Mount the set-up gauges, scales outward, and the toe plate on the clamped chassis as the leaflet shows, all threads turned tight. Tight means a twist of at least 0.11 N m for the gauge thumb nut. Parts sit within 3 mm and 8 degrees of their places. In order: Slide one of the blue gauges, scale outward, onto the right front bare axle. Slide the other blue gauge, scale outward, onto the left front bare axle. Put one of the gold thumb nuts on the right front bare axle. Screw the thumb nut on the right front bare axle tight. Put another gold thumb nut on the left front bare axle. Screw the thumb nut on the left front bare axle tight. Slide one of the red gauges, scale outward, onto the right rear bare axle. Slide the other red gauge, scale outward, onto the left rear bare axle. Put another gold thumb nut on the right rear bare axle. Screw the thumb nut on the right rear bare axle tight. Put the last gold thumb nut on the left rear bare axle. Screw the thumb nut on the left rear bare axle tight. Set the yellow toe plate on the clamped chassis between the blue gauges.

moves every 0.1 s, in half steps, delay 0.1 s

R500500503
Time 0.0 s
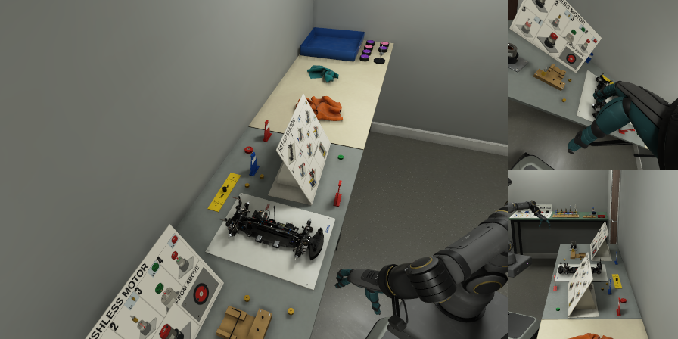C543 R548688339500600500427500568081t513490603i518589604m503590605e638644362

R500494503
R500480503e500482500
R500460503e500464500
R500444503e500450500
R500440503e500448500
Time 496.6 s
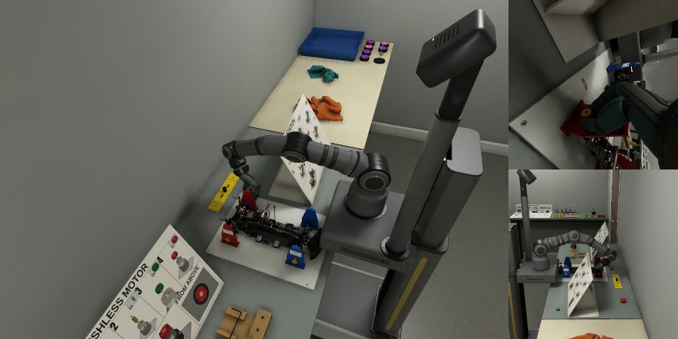C543 R480754477473590465591512461008t511525604i513554605m506537553e524676462

R514502496531500570500t501503500i500499500m500499509
R513502498528502560500t502512497i501490498m500499507
R511502499520502542500t503520493i503482494m500500503
R505502502503500505500t503522492i504480493m500500497
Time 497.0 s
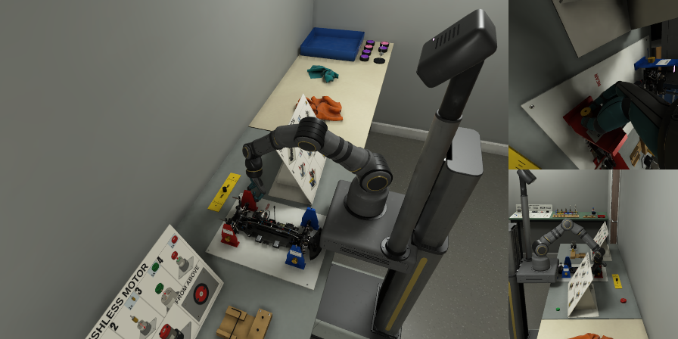C543 R480754476437575480577555467005t512527604i513552605m506536559e535654452

R503498505488500470500t503522491
R495498509475500439500i502482492m500500497
R491498509469500420500m500500497
R491500509469500420500i499481492
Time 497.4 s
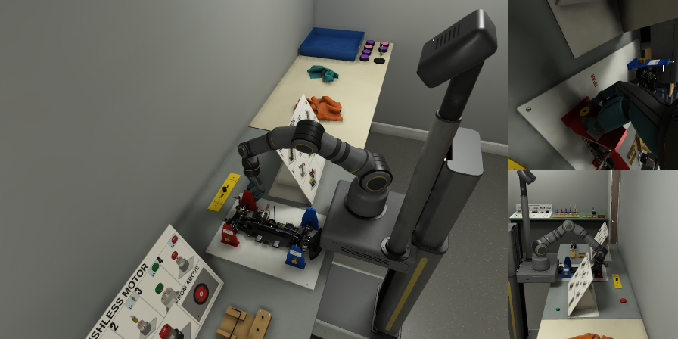C543 R480754476459586470588529463004t512528604i516552605m506536555e528665456

R492502506473500433500t503518493i500481492m500501498
R499502503485500463500t502508498i501492498m500501500
R504502500497500495500t501500500i503500500m500500501
R508502498512500525500t501499500i503501500
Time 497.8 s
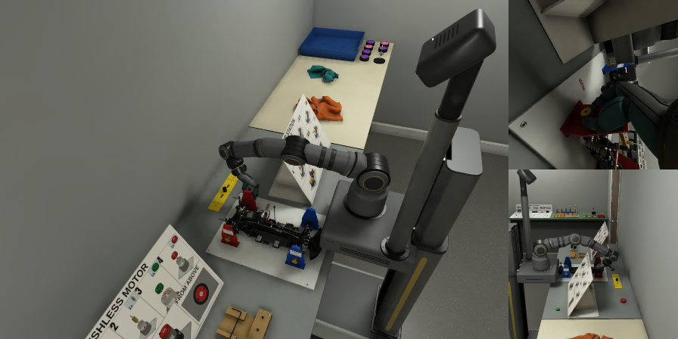C543 R479754477483590460592500461006t511527604i514553605m506537554e524681464

R513502498520500548500t501499500i502501500
R514502498527500562500t501499500i501502500m500500501
R514504498529500570500t501500500i499502500m500500505
R513504498528500564500t502509498i498493498m500500506
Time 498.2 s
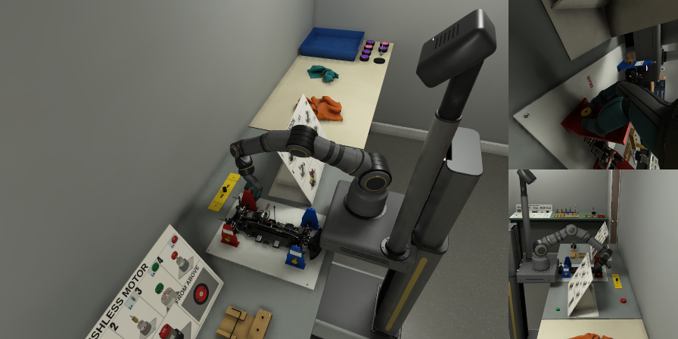C543 R480754476457586471588531463009t512524604i516555605m506537555e527666457

R511504499523500549500t503518495i500484495m500500502
R507502501509500515500t503522492i502480492m500500498
R504498503493502481500i502482493
R496496506477502447500t502522491m500500497
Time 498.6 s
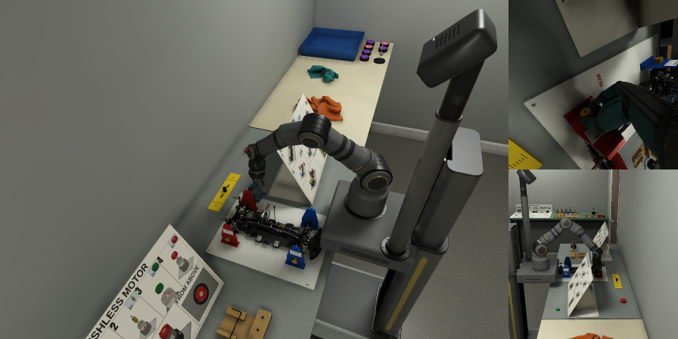C543 R480754476437575480577556468005t513527604i516552604m506536558e536653453

R493498508469500424500
R492498506466500419500m500500497
R491500504471500430500
R495502503482500453500t502512496i501490496m500500499
